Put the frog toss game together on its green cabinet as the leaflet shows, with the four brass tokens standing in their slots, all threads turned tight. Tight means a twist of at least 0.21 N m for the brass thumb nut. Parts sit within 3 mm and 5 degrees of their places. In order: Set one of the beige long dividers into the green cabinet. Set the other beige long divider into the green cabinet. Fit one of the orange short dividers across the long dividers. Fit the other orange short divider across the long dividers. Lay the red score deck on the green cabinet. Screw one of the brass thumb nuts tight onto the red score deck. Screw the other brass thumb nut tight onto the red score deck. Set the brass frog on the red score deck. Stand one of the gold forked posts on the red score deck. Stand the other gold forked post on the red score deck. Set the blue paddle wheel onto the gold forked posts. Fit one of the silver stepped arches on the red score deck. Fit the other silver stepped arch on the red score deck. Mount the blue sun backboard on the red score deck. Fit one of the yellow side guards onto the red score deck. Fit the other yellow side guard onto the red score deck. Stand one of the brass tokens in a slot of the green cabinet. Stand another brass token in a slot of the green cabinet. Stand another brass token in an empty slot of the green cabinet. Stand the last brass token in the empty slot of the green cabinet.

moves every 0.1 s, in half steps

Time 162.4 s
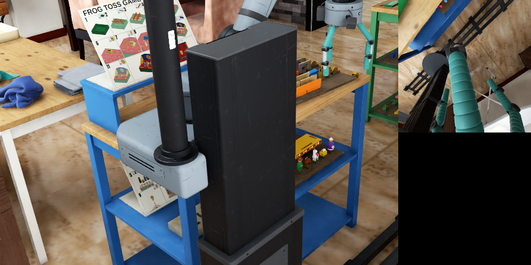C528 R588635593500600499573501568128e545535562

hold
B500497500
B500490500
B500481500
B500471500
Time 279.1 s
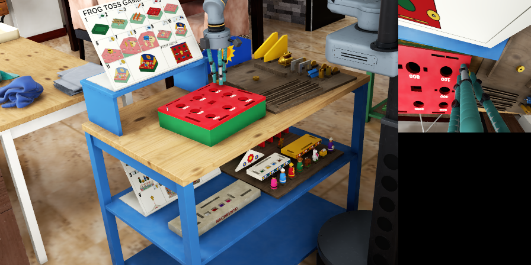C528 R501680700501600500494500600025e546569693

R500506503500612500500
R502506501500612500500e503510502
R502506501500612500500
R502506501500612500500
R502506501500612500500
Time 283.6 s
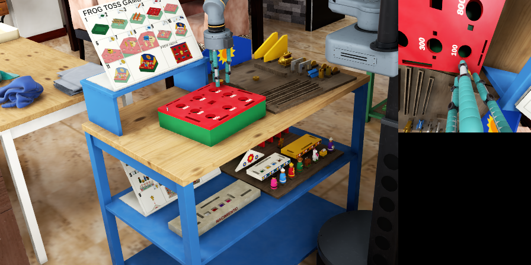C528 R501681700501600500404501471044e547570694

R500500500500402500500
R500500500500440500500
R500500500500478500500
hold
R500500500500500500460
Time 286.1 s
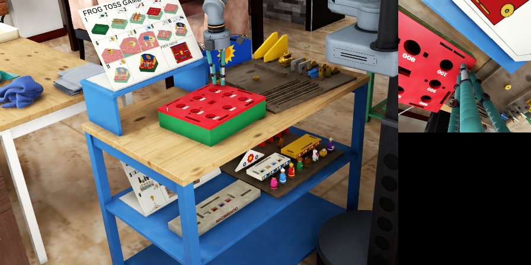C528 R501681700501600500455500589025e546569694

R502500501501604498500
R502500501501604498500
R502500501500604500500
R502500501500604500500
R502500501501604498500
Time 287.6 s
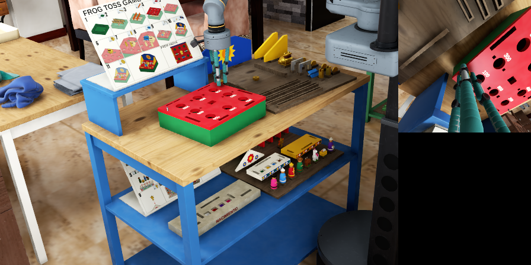C528 R501681700501600500564500423025e545568693

R500498500500604500500e502504501
R500498500500598500500
R500498500500562500500
hold
hold
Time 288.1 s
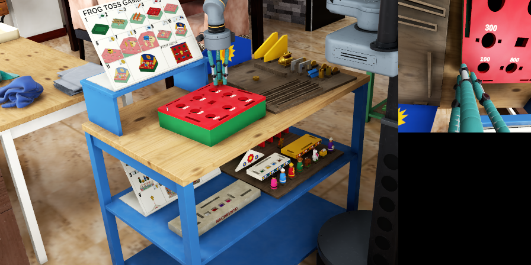C528 R501681700501600500503500400025e545568693

R500498500500500500500
hold
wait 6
R500496500500456500519
R500496500500414500500
R500496500500396500500
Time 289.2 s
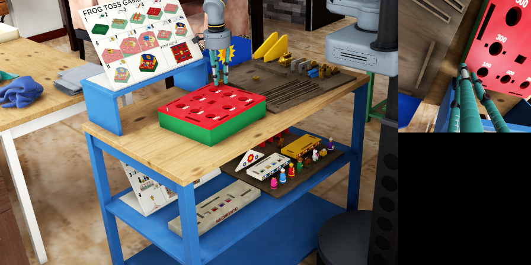C528 R501681700501600500542500409033e545568693

R500500500500396500500
R500502500500396500500
R500502500500396500500
R500500500500396500500
R500500500500396500500
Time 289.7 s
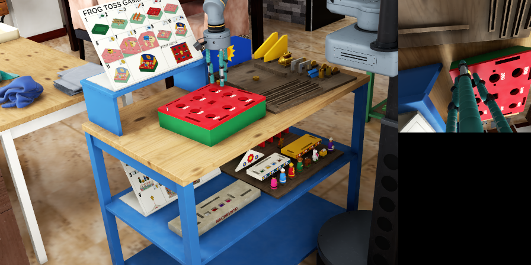C528 R501681700501600500597500474044e545568693

R500500500500396500500
R502500501500396500500
R502500501500396500500
R500500500500396500500
R498500499500396497500
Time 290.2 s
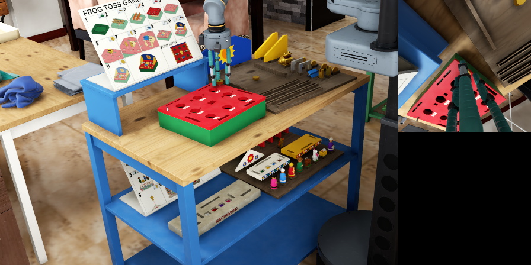C528 R501681700500600500569500573044e546568693

R498500499500394497500
R500500500500396500500
R502500501500396500500
R502500501500396500500
R500500500500396500500e506506502
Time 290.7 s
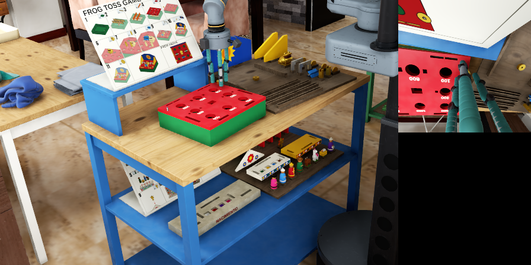C528 R501681700501600500478500598044e545569693

R500500500500396500500
R500500500498396499500
R500500500498396499500
R498500499500396500500
R500500500500396500500
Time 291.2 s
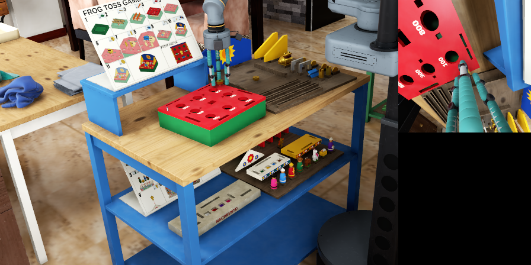C528 R501681700501600500407501537044e546569694

R500500500500396500500
R500500500500396500500
R500500500500394500500
R500500500500396500500
R500500500500404500500
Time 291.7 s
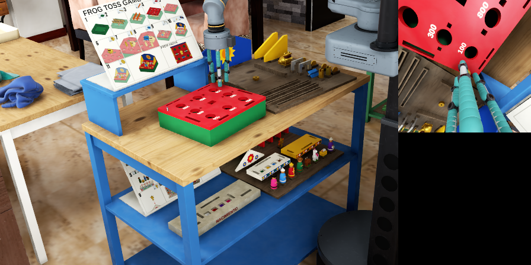C528 R501681700501600500417501444044e546569694

R500500500500438500500
hold
hold
R500500500500500500460
R500500500500500500460
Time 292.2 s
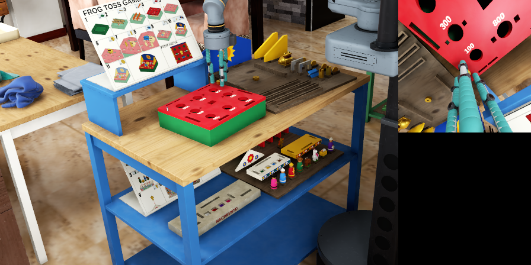C528 R501681700501600500429501430043e546569694

R500500500500502500460
R500500500500502500460
hold
hold
hold
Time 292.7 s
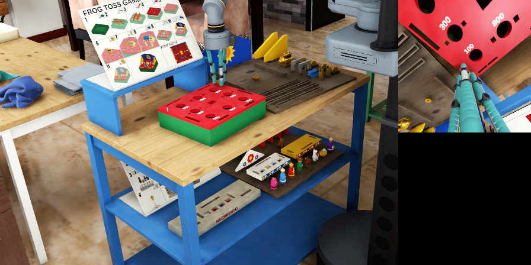C528 R501681700501600500428501430026e546569693

hold
hold
hold
R502500501500542500500
R502500501500586500500
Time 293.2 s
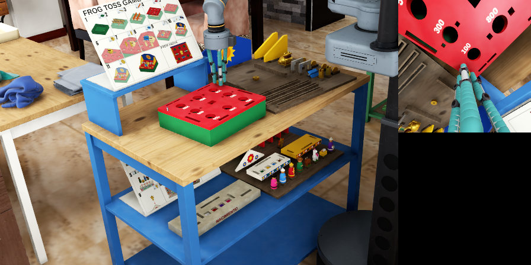C528 R501681700501600500415501447025e546569694

R502500501501604498500
R502500501501604498500e503504500
R502500501500604500500
R502498501500604500500
R502498501501606498500
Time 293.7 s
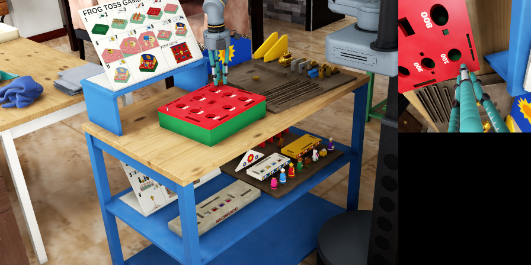C528 R501681700501600500408501540025e546570694

R502498501501604498500
R502498501500604500500
R502498501500604500500
R500498500501604498500
R500498500501604498500
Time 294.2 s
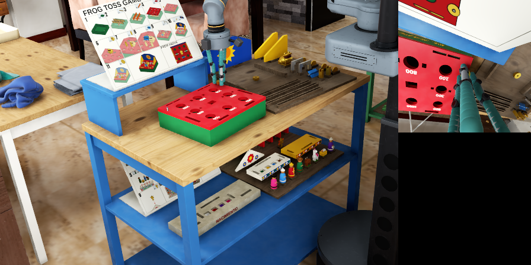C528 R501681700501600500482500598025e546569693

R500498500500606500500
R500498500500604500500e502504501
R500498500500604500500
R500498500500604500500
R500498500500604500500
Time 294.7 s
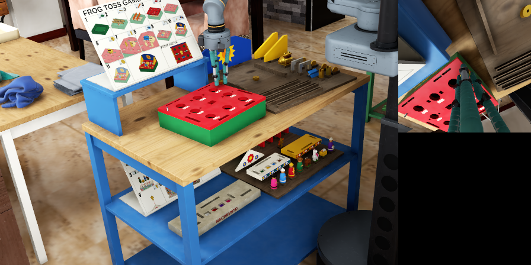C528 R501681700501600500571499570025e546569693

R500498500500604500500
R500498500500604500500
R500498500500604500500
R500498500500606500500
R500498500500606500500
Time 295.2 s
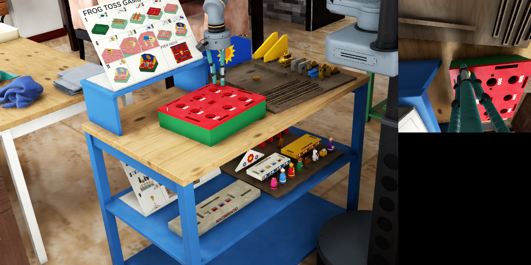C528 R501681700501600500598499480025e545568693

R500498500500604500500e502504501
R500498500500604500500
R499498502500604500500
R499498502500604500500
R499498502500604500500
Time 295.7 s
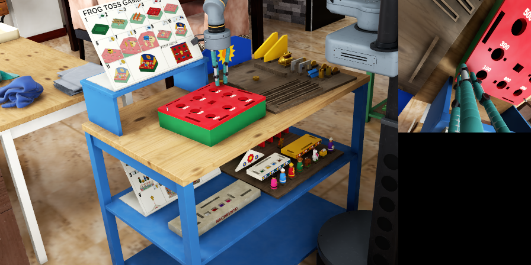C528 R501681700501600500539500408025e545568693

R499498502500598500500
R499498502500562500500
hold
hold
R499498502500500500500
